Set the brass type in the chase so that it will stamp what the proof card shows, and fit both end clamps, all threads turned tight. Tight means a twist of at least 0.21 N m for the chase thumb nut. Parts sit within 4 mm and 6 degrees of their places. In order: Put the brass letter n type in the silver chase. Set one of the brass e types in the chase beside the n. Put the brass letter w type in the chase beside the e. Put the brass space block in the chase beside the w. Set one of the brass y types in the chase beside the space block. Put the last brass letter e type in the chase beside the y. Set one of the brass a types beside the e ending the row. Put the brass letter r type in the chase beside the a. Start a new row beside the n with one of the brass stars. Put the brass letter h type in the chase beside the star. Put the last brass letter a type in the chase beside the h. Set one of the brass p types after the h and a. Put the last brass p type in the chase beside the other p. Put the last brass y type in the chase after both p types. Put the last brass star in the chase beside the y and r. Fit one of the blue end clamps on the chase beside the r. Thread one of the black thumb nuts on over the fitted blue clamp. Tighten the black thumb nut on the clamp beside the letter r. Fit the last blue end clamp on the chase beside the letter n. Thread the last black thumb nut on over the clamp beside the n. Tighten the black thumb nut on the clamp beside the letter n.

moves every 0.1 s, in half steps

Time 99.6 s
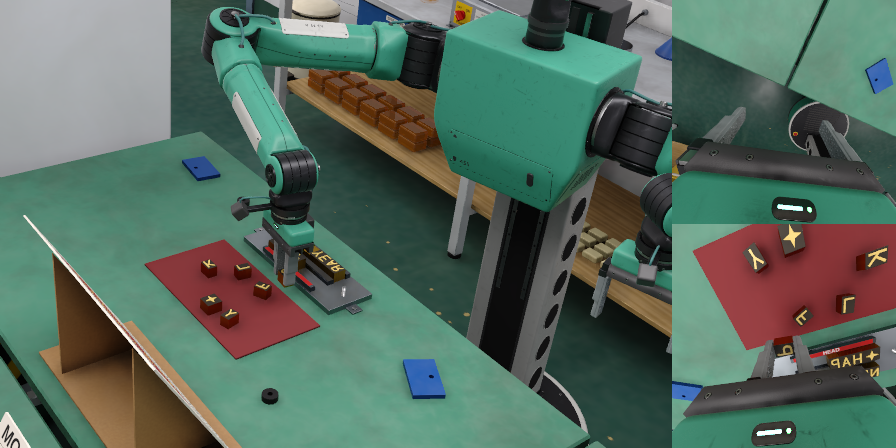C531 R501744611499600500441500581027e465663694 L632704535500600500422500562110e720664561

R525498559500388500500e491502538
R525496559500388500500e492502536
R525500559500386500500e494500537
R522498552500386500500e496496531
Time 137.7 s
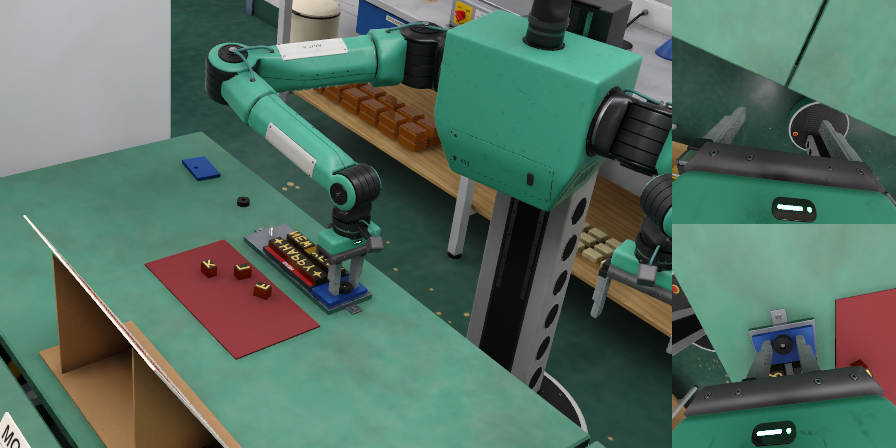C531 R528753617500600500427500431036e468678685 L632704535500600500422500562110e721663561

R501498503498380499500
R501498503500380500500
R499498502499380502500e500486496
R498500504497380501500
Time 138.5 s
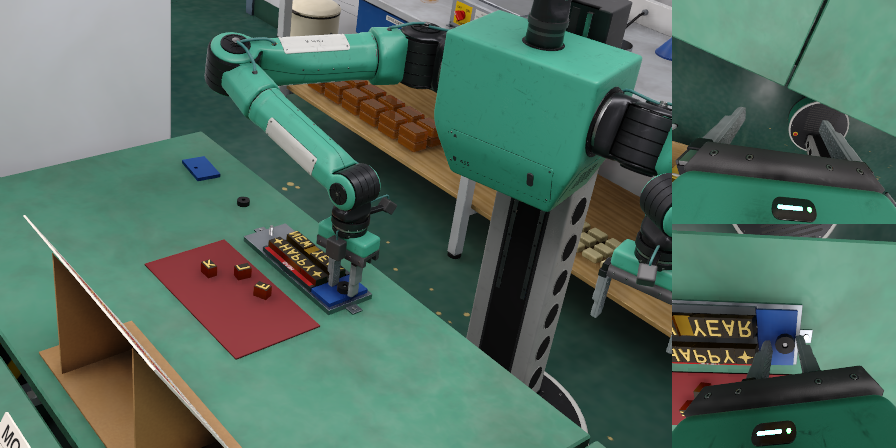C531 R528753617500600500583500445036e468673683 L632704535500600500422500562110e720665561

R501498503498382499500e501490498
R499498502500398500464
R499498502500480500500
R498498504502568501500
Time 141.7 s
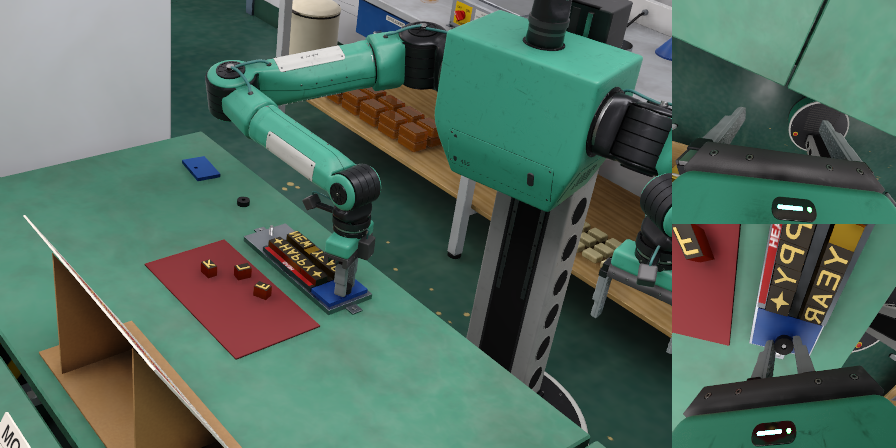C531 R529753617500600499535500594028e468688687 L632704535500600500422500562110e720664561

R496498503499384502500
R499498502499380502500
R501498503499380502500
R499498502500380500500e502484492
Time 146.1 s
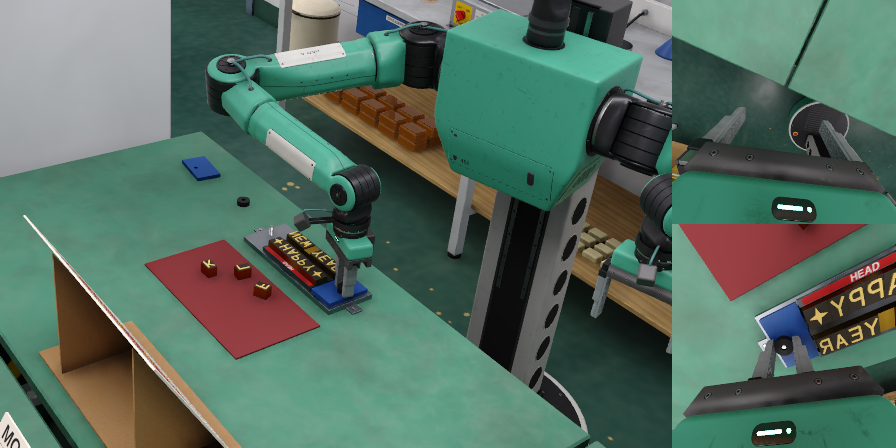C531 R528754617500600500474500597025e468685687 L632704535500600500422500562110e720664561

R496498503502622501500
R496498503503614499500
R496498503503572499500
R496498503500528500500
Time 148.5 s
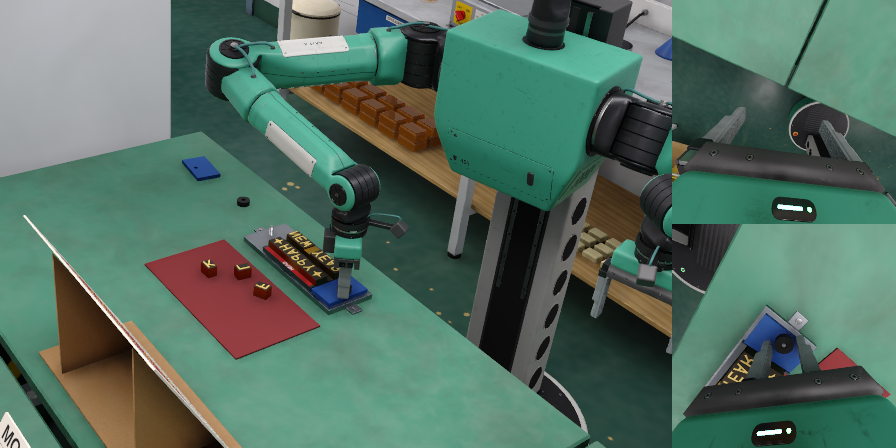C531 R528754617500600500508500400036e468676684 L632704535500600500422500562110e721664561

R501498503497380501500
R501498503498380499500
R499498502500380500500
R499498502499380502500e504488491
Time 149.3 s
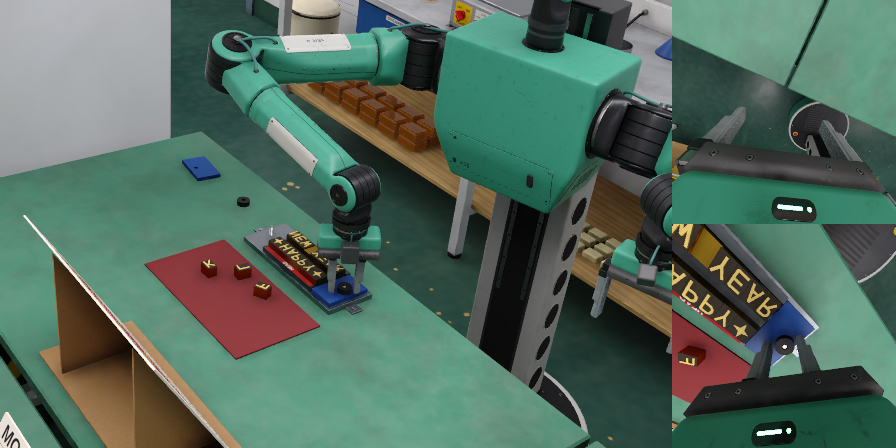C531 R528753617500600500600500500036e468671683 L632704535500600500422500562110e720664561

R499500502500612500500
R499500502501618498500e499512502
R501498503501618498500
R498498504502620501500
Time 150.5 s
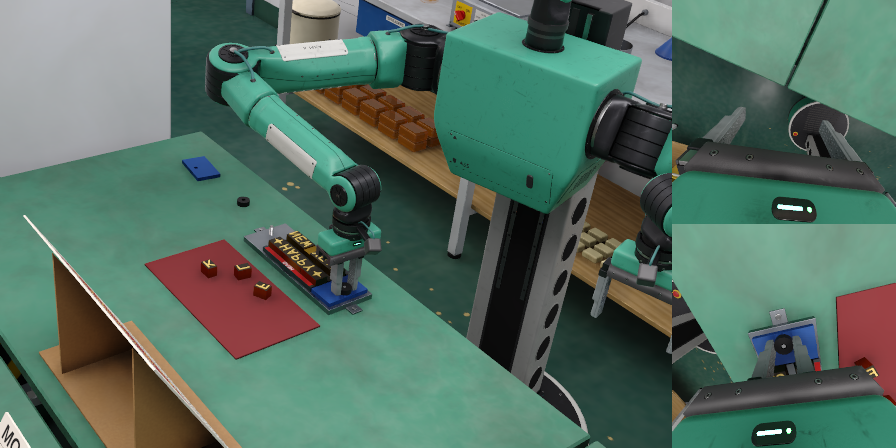C531 R528754617500600501412500453026e468679685 L632704535500600500422500562110e720665561

R498498499500622500500e497510505
R497498501500622500500
R496498500500620500500
R496498500500620500500
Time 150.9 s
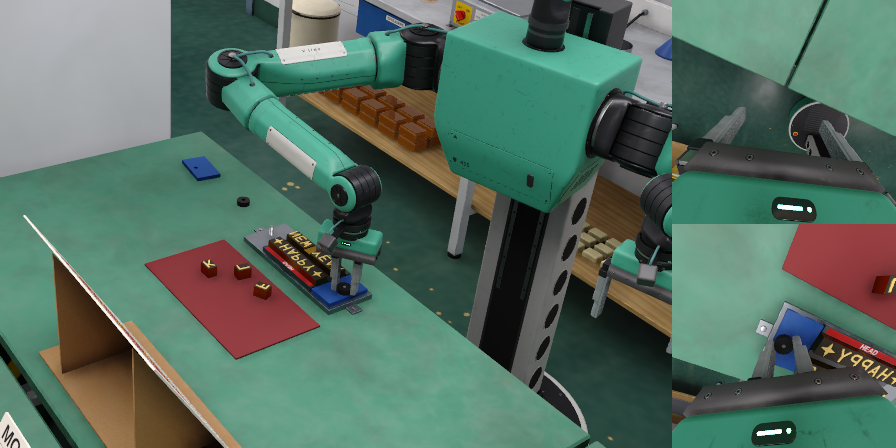C531 R529754617500600500408500540026e468682686 L632704535500600500422500562110e720664561

R496498500500622500500e501510503
R497498501500620500500
R496498503502620501500
R496498503502620501500
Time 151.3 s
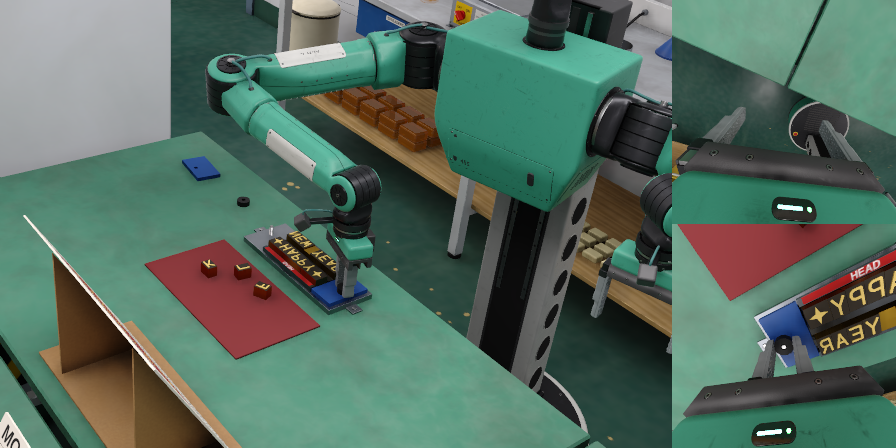C531 R529754617500600499474501597025e468686687 L632704535500600500422500562110e720664561

R496498503502620501500e502514501
R496498503503612499500
R496498503503572499500
hold
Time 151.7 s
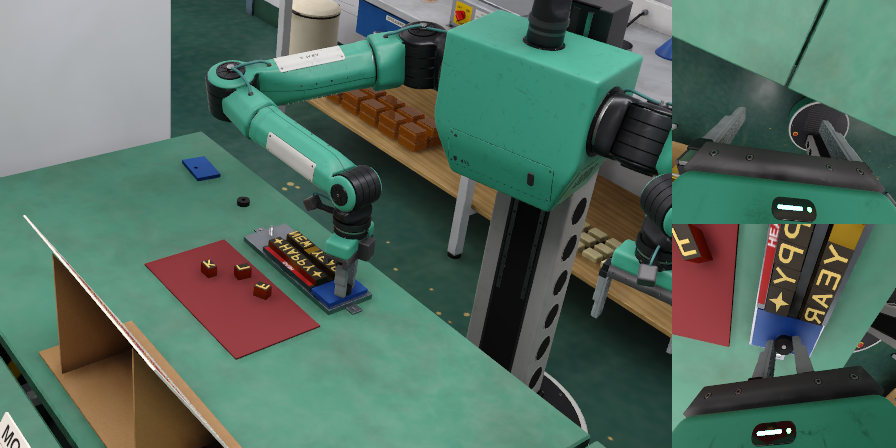C531 R529754617500600499547500588025e468689687 L632704535500600500422500562110e720664561

hold
R496498503500500500500
hold
hold
R496498503500450500511
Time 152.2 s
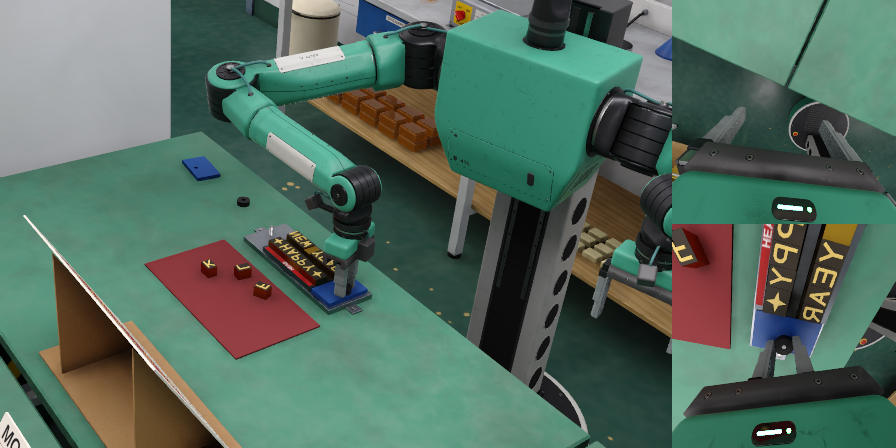C531 R529754617500600499545500589025e468689687 L632704535500600500422500562110e720664561

R496498503500400500500e499478493
R496498503500380500500
R499498502499378502500
R501498503497380501500
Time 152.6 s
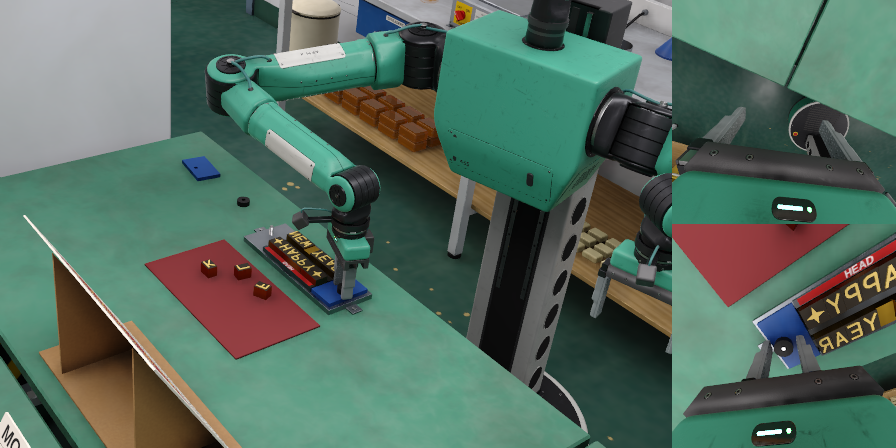C531 R528754617500600500460500592036e468685686 L632704535500600500422500562110e720664561

R501498503498380499500e500484496
R501498503498380499500
R501498503499380502500
R499498502499382502500e502484492
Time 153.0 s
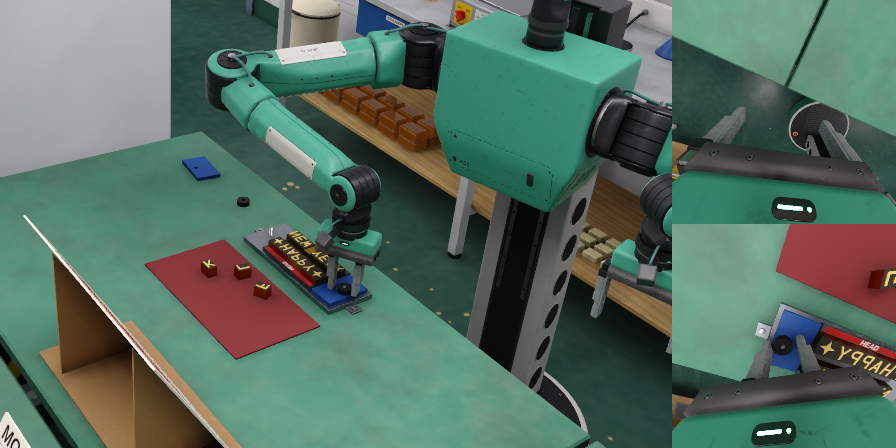C531 R528754617499600500403499525036e468682686 L632704535500600500422500562110e720664561

R499498502498382499500
R499500502498380499500
R501500503498380499500e499484497
R501498503498380499500
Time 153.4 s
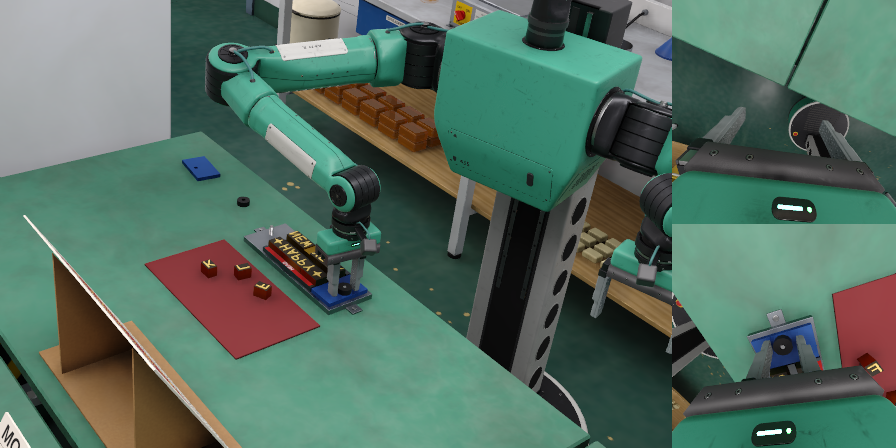C531 R528754617500600500420500441036e468679685 L632704535500600500422500562110e720664561

R501498503499380502500
R499498502499380502500
R499498502500380500500e500484496
R501498503498380499500
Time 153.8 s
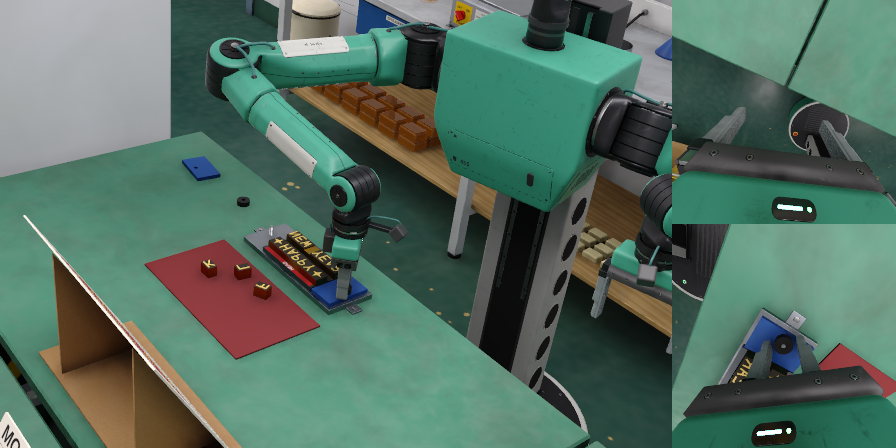C531 R528754617500600500497500400036e468676684 L632704535500600500422500562110e720664561

R501498503498382499500
R498500504500382500500
R499500502499380502500e501486494
R501498503497380501500
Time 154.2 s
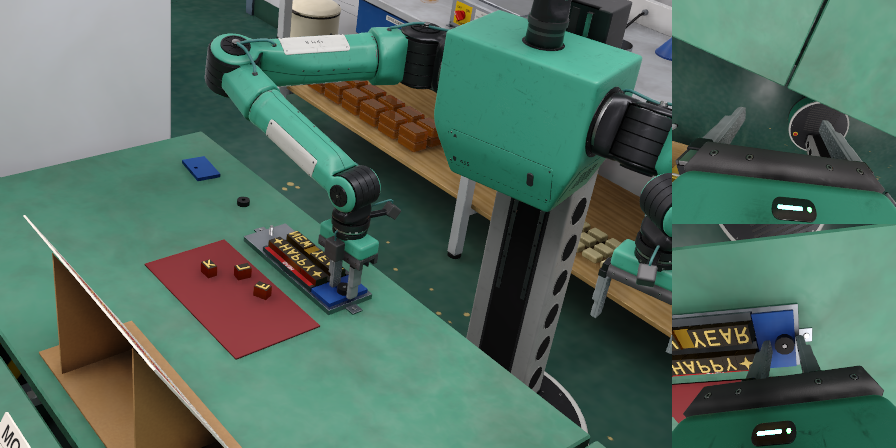C531 R528754617500600500576500435036e468674683 L632704535500600500422500562110e720664561

R501498503498380499500
R499498502500382500500
R499498502499382502500e504488491
R501498503497380501500
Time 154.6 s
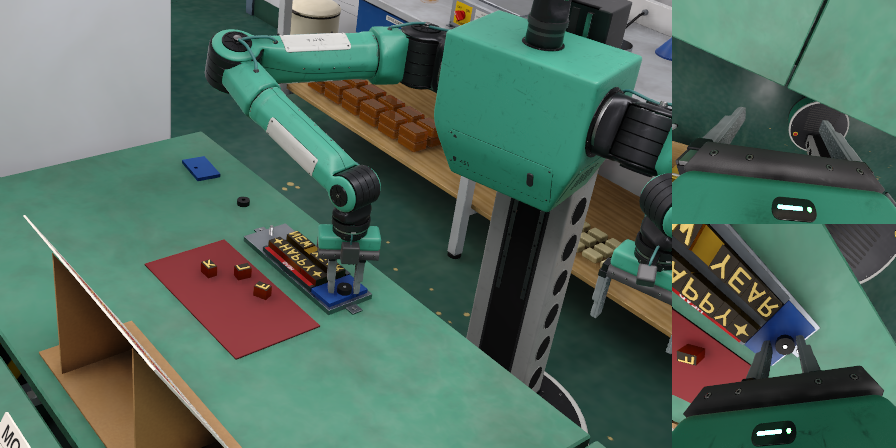C531 R528754617500600500598500519036e468671682 L632704535500600500422500562110e720664561

R501498503498396499464
R498498504500478500500e501498498
R496500503502566501500
R497500501502608501500
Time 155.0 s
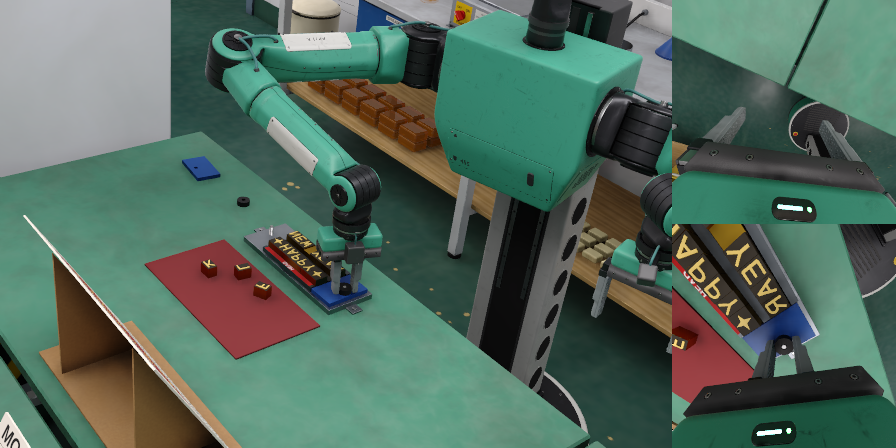C531 R528754617500600500599500516025e468671682 L632704535500600500422500562110e720664561

R497500501502616501500e501510498
R497500501500618500500
R496500503500618500500
R496500503501618498500e499508502
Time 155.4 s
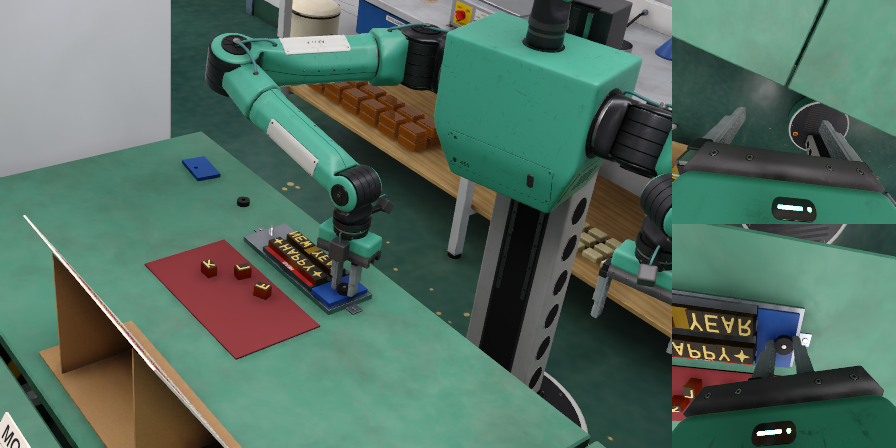C531 R528754617500600500576500435025e468673683 L632704535500600500422500562110e720664561

R496500503501618498500
R497500501501618498500
R497500501503618499500
R497500501503618499500e500510500
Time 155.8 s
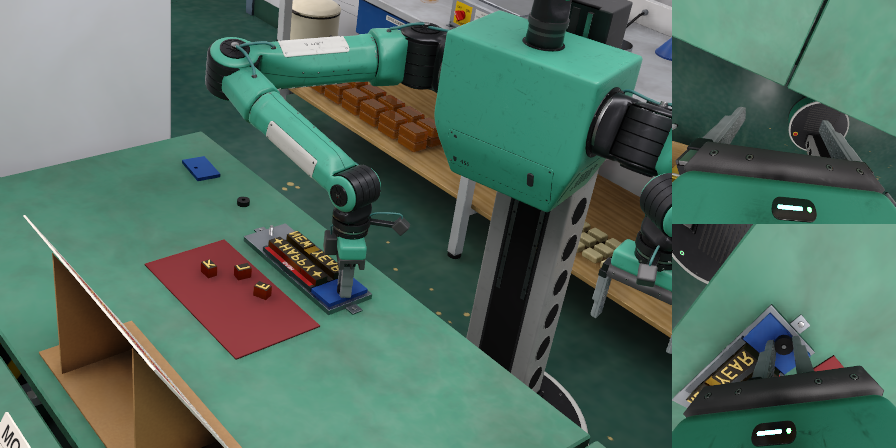C531 R528754617500600500511500401025e468676684 L632704535500600500422500562110e720664561

R496500503502618501500
R496500503502618501500
R496500503502618501500
R496500503502616501500e500508500
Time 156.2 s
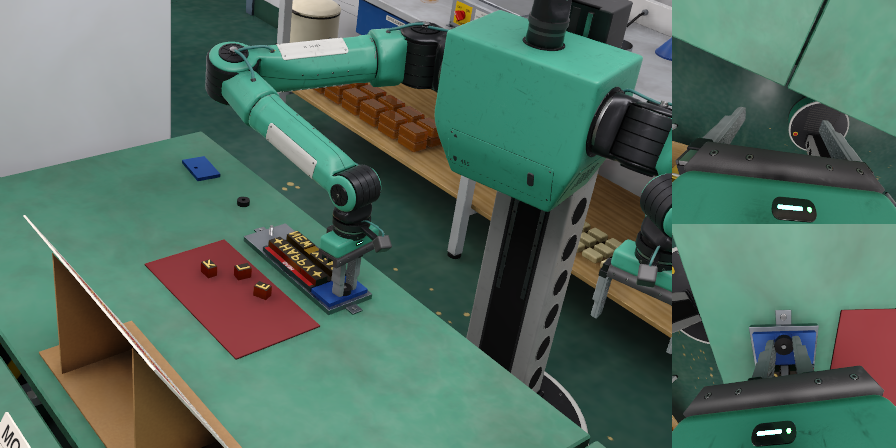C531 R528754617500600499424500435025e468678685 L632704535500600500422500562110e720664561

R496500503503618499500
R496500503503618499500
R496500503503618499500
R496500503503618499500e502516501
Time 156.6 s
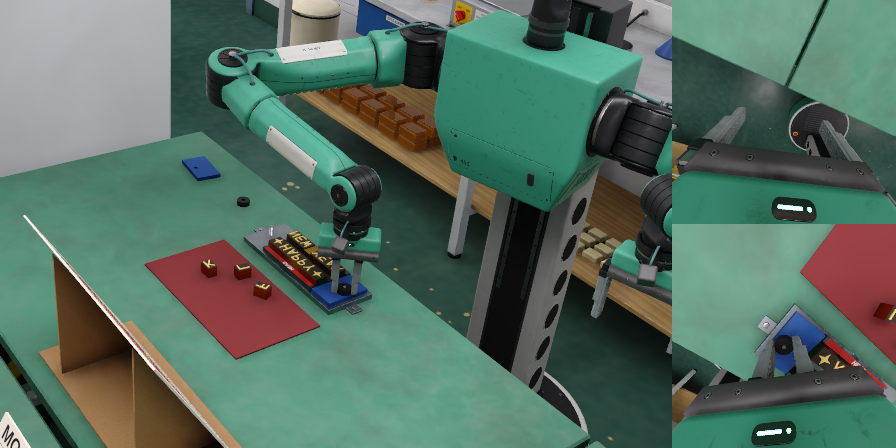C531 R529754617500600500401500516025e468681685 L632704535500600500422500562110e720664561

R496500503501610498500
R496498503500570500500
R496498503500528500500
hold
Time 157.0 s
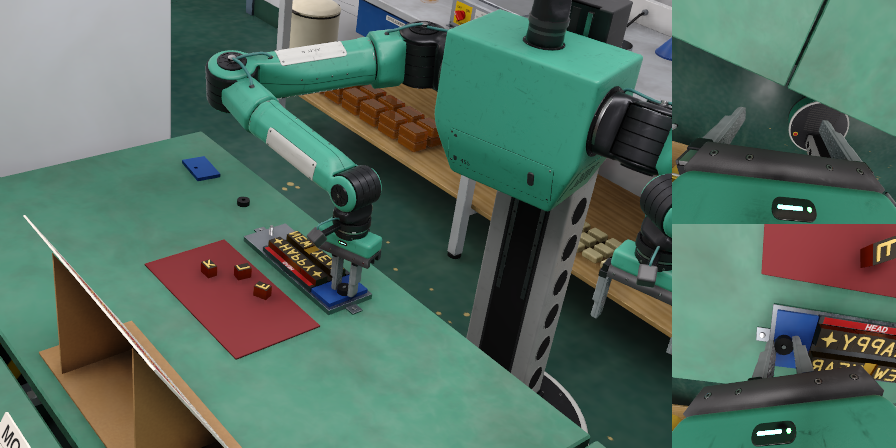C531 R529754617500600500417500555025e468683686 L632704535500600500422500562110e720664561

hold
R496498503500538500500
R496498503500568500500e499504502
R496498503500552500500
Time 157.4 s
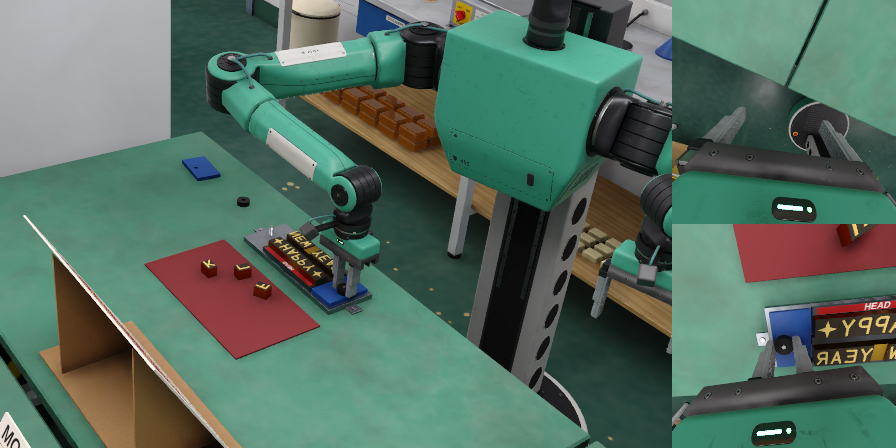C531 R529754617500600499436500577025e468684686 L632704535500600500422500562110e720664561

hold
hold
hold
R496498503501538498500
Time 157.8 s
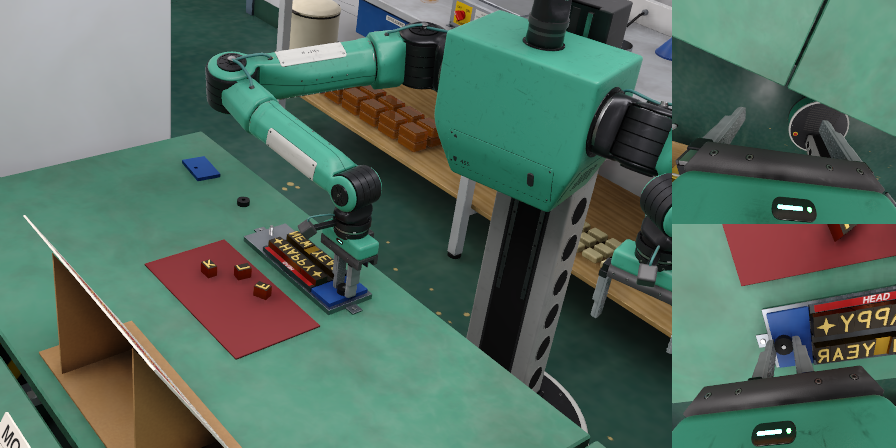C531 R529754617500600499441500581025e468684686 L632704535500600500422500562110e720664561

R496498503501570498500
R496498503500554500500
hold
hold
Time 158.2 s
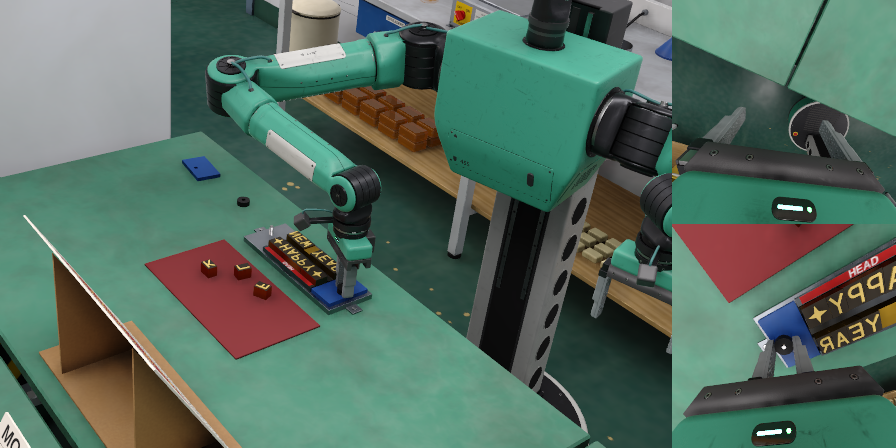C531 R529754617500600500467501594025e468686687 L632704535500600500422500562110e720664561

hold
R496498503502540501500
R496498503502570501500e501504498
R496498503500554500500
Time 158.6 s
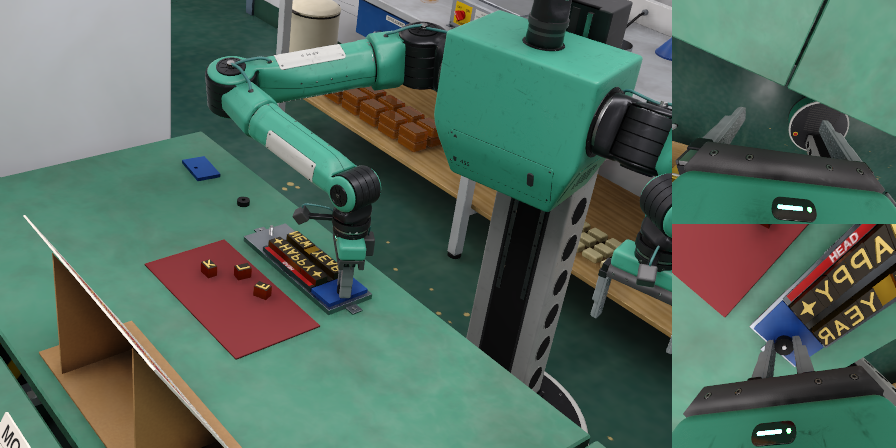C531 R528754617500600500495500600026e468686687 L632704535500600500422500562110e720664561

R498498504500524500500
hold
R499498502
R499498502500504500514
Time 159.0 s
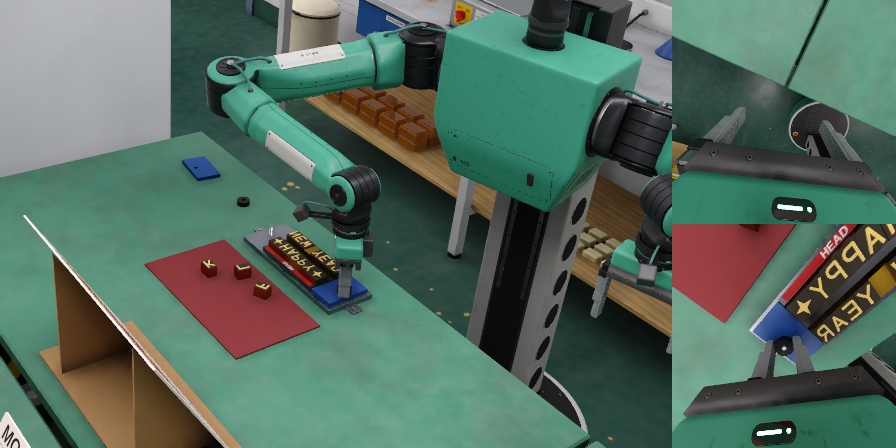C531 R528754617500600500500500600029e468686687 L632704535500600500422500562110e720664561

hold
hold
hold
R501496503
R501480503
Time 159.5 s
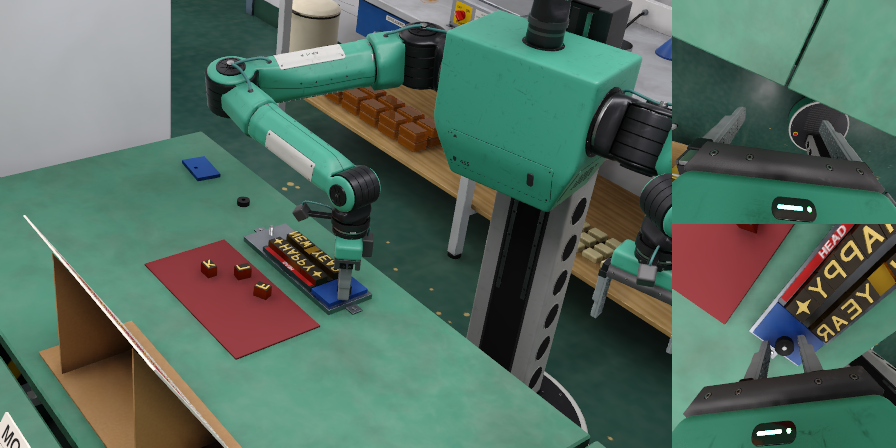C531 R528754617500600500501500600040e468686687 L632704535500600500422500562110e720664561

R497462505
R484458524500496500500
R469466547500492500540
R449468575500490500540
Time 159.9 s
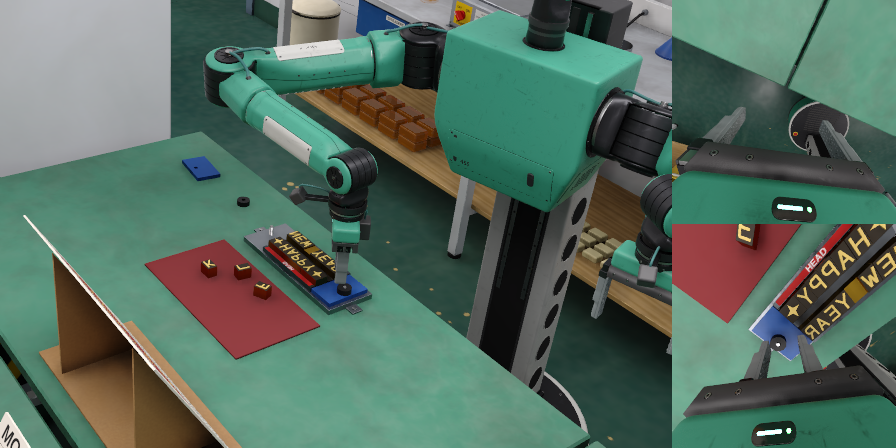C531 R525746621500600500498500600040e465682693 L632704535500600500422500562110e720664561

R434466593500488500540e476470621
R430468602500488500540
R431474604500488500528
R429478603500486500500
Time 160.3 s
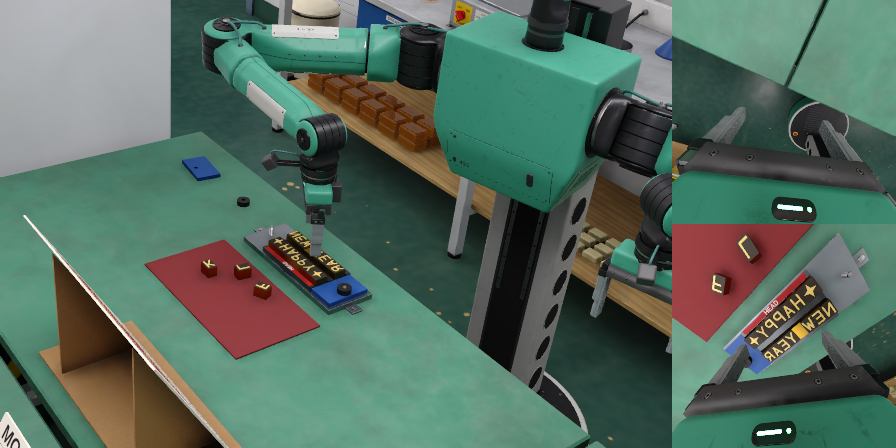C531 R510740642500600499489501599108e462677722 L632704535500600500422500562110e720664561

R427480603502486501500
R430484602502488501500
R430488602502488501500e540486636
R430494602502488501500
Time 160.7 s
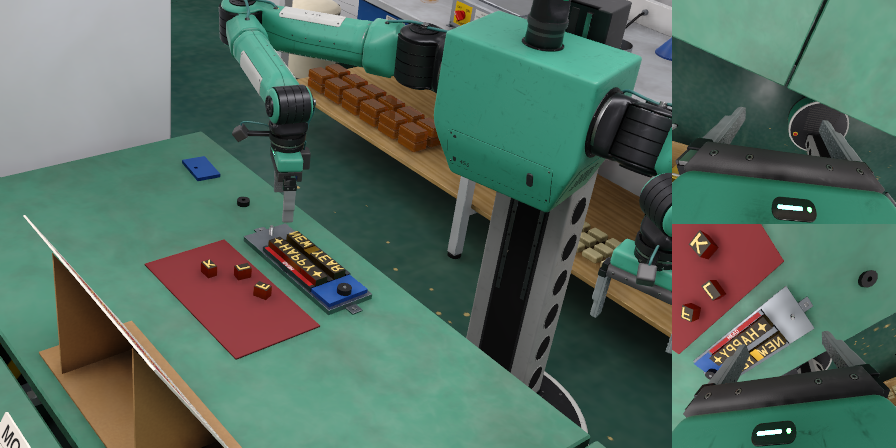C531 R495736664500600500479500598108e468675753 L632704535500600500422500562110e720664561

R430496602500488500500
R430500602500488500500
R430502602501488503500
R430508602501488503500
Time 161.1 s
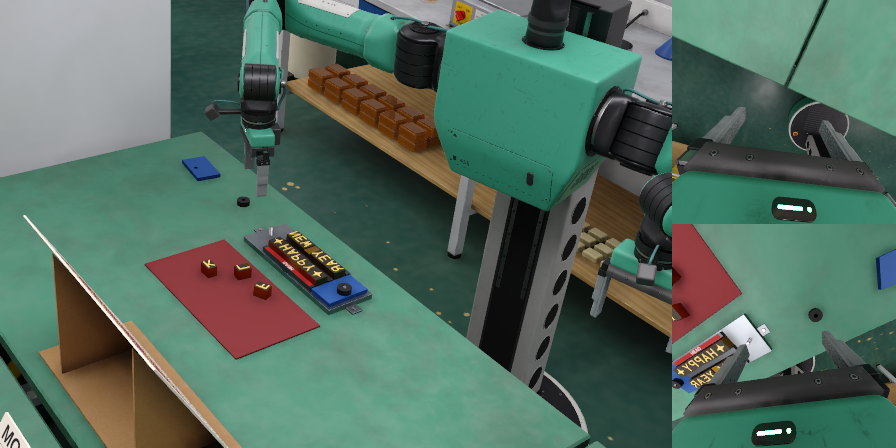C531 R481736683501600499471501596108e483674779 L632704535500600500422500562110e720664561

R430510602502488501500e566496576
R430514602502488501500e560500564
R431518600500488500500e558500556
R430522602499488502500e554498545
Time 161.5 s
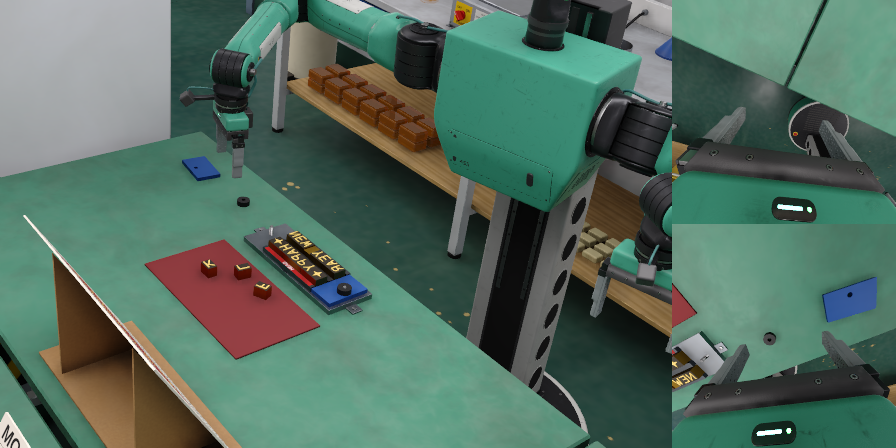C531 R464740707501600499462501592108e497673794 L632704535500600500422500562110e720664561

R432528601501488503500e544496534
R438542594502488501500e529496523
R444554582502488501500e516496512
R457546562501490503500
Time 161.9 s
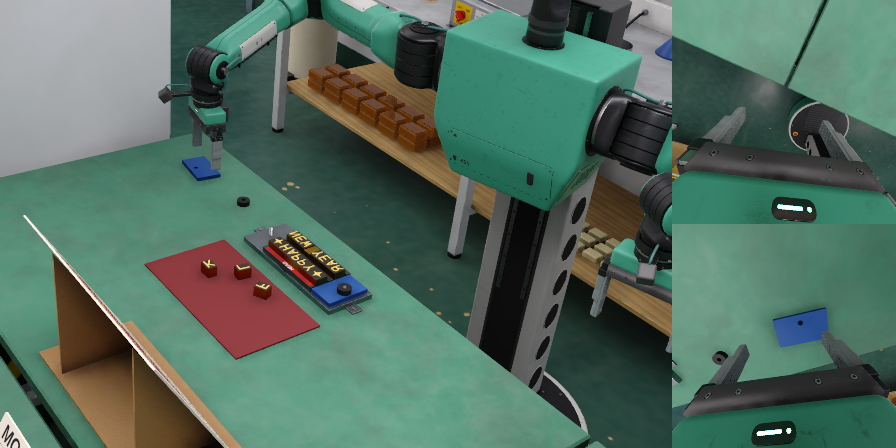C531 R450749727501600500453501589108e504672799 L632704535500600500422500562110e720664561

R473530543499492502500
R488514521
R497506505
R501502498502500501500
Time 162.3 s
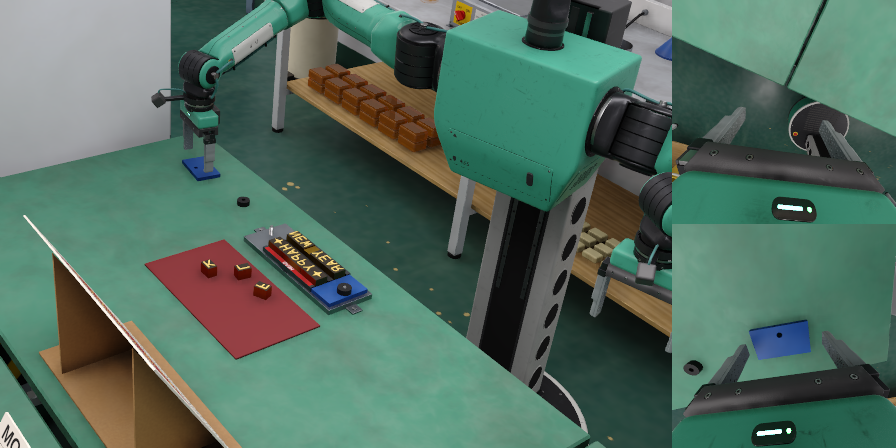C531 R446754733500600499450501587108e505672800 L632704535500600500422500562110e720664561

hold
R502500501
hold
hold
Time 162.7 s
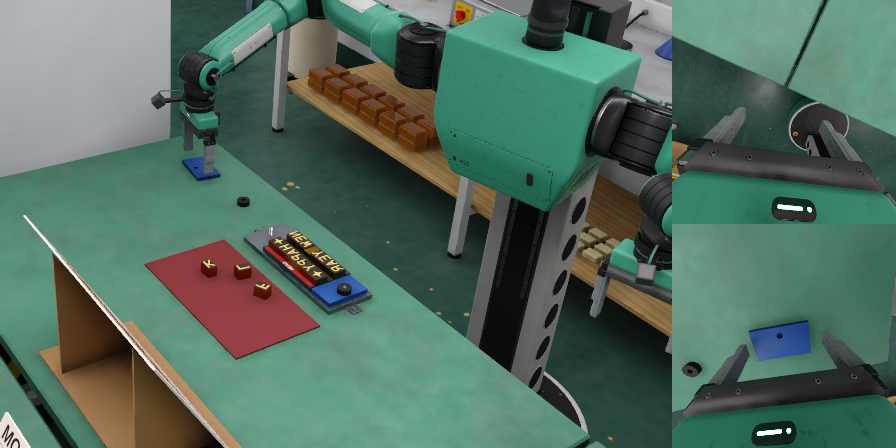C531 R446754733500600500450500587108e505672800 L632704535500600500422500562110e720664561

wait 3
R503496499
hold
R503498499
hold
hold
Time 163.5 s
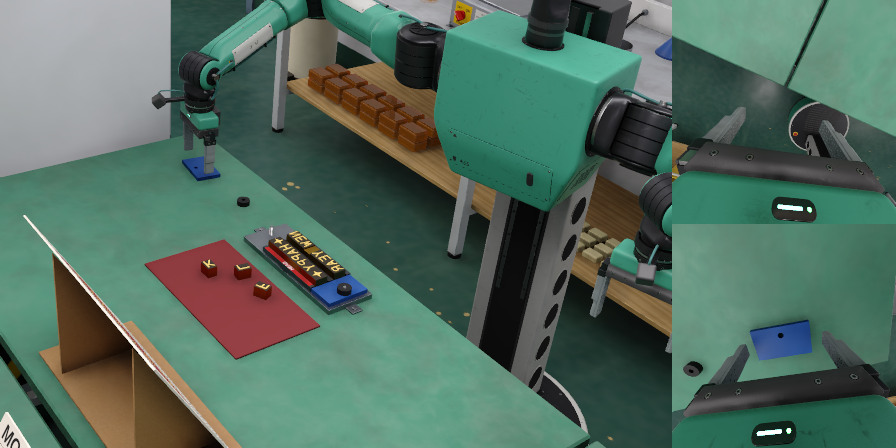C531 R446754733500600500450500587108e505672800 L632704535500600500422500562110e720664561

R504504497500498500500
R507510494
R505520494
R503526499
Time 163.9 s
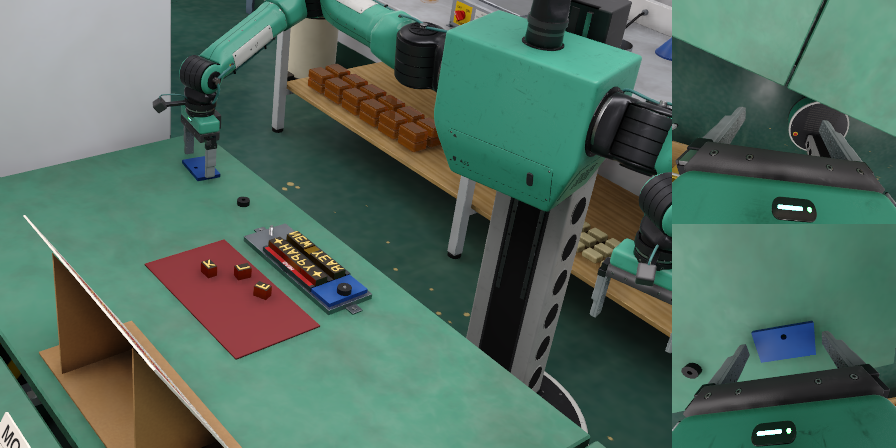C531 R446757731500600500450500586108e503671799 L632704535500600500422500562110e720664561

R502522501
R502512501500500500460
R502504501500500500460
R501502503500500500460
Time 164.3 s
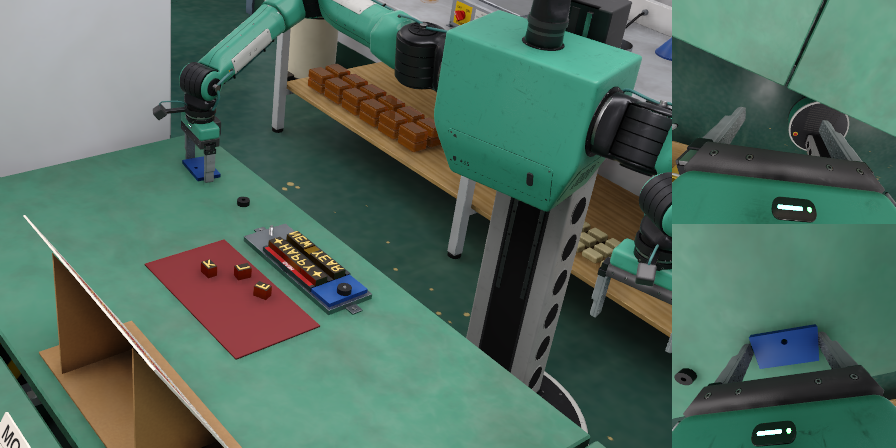C531 R447760731501600500449501586092e503671798 L632704535500600500422500562110e720664561

R501502503500500500460
R501500503499500502490
R501480503499500502490
R503456499500502500490e513506510
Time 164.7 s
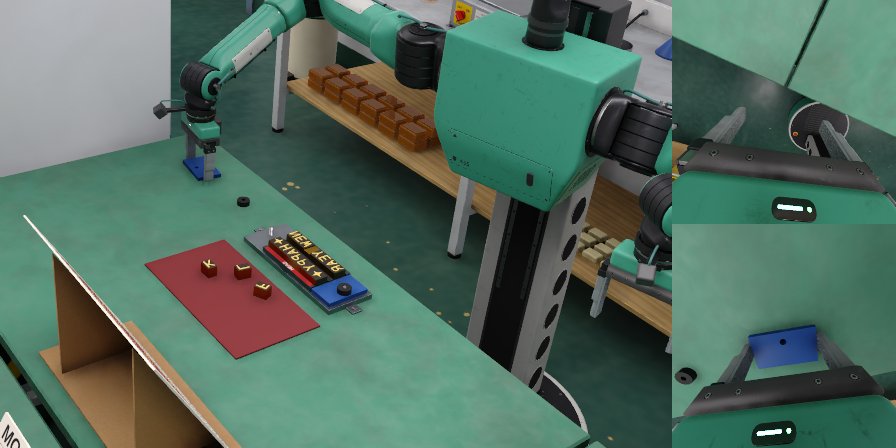C531 R447759732500600499449500586092e503671799 L632704535500600500422500562110e720664561

R514440480500516500500
R529438458500532500500
R547456434500544500500
R558476415500550500500
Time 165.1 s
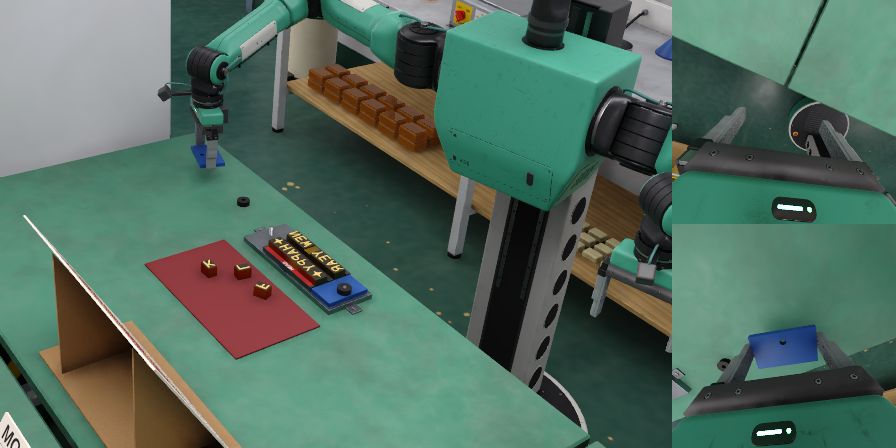C531 R452747723500600499469501595092e503672799 L632704535500600500422500562110e720664561

R564490407501552498500
R565496405499552497500e446510459
R567498406498552499500e445512452
R566498407500554500500
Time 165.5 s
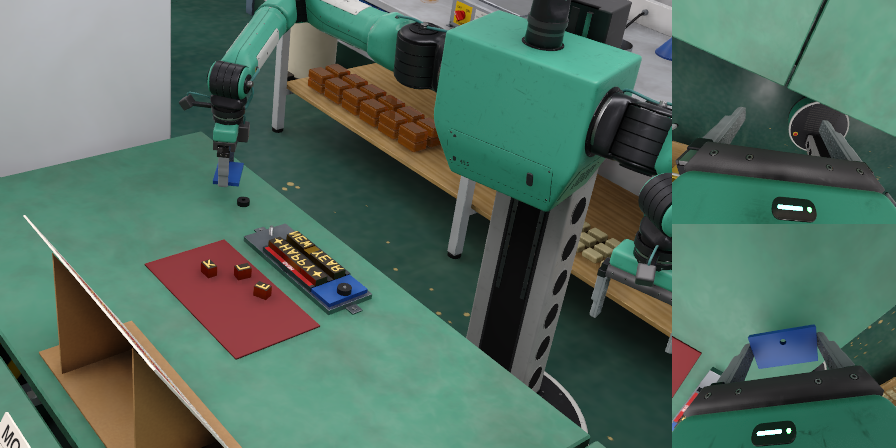C531 R466746703500600500507500600092e493673790 L632704535500600500422500562110e720664561

R566498407500554500500
R565498405498552499500
R564498407498552499500
R563498408499554497500
